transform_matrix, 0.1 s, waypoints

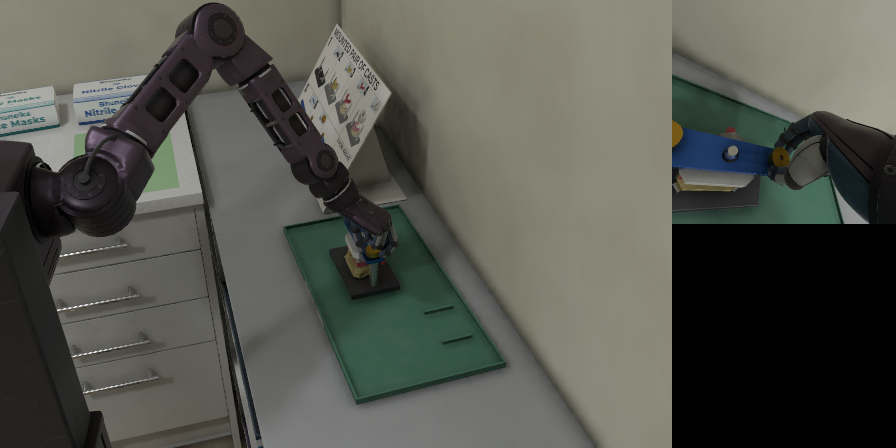R 235 -574 102, 0 0 -100, -27 -96 0, 21, tips 13 22 104, 20 55 105, 5 55 105, -8 33 49, -18 33 44. Base. Camera -825 -431 903, 82 -6 -57, -9 -100 -3
matrix: 0.962 -0.275 -0.005 0.235 -0.275 -0.962 -0.004 -0.574 -0.003 0.005 -1.000 0.102; gripper: 0.021; thumb: 0.013 0.022 0.104; index: 0.020 0.055 0.105; middle: 0.005 0.055 0.105; ring: -0.008 0.033 0.049; little: -0.018 0.033 0.044
base: 0.000 0.000 0.000

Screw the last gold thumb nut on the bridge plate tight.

matrix: 0.627 -0.779 -0.004 0.236 -0.779 -0.627 -0.005 -0.574 0.002 0.006 -1.000 0.103; gripper: 0.006; thumb: 0.014 0.037 0.100; index: 0.019 0.047 0.103; middle: 0.004 0.047 0.102; ring: -0.008 0.034 0.048; little: -0.018 0.034 0.043
base: 0.000 0.000 0.001
